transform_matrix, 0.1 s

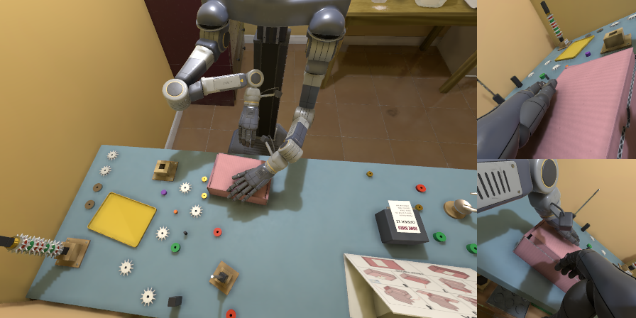R 362 3 871, 14 0 -99, 99 7 14, 79, tips 15 0 124, 21 94 125, 4 94 125, -12 95 122, -28 95 107. L 556 24 803, 10 -29 -95, -73 63 -27, 30, tips 55 -103 75, 27 -143 97, 4 -153 102, -18 -145 97, -40 -123 85. Base. Camera 893 115 1641, -46 -16 -87, -24 97 -6
right matrix: -0.073 0.987 0.142 0.362 0.997 0.075 -0.005 0.003 -0.015 0.141 -0.990 0.871; gripper: 0.079; thumb: 0.015 0.000 0.124; index: 0.021 0.094 0.125; middle: 0.004 0.094 0.125; ring: -0.012 0.095 0.122; little: -0.028 0.095 0.107
left matrix: -0.675 -0.731 0.100 0.556 -0.723 0.628 -0.287 0.024 0.147 -0.267 -0.953 0.803; gripper: 0.030; thumb: 0.055 -0.103 0.075; index: 0.027 -0.143 0.097; middle: 0.004 -0.153 0.102; ring: -0.018 -0.145 0.097; little: -0.040 -0.123 0.085
base: 0.000 0.000 0.000

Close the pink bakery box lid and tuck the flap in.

right matrix: -0.073 0.987 0.143 0.362 0.997 0.075 -0.005 0.003 -0.015 0.142 -0.990 0.871; index: 0.021 0.094 0.126; ring: -0.012 0.094 0.121; little: -0.027 0.095 0.106
left matrix: -0.749 -0.662 0.030 0.538 -0.649 0.723 -0.237 0.040 0.135 -0.197 -0.971 0.818; gripper: 0.029; thumb: 0.056 -0.103 0.074; ring: -0.018 -0.145 0.098
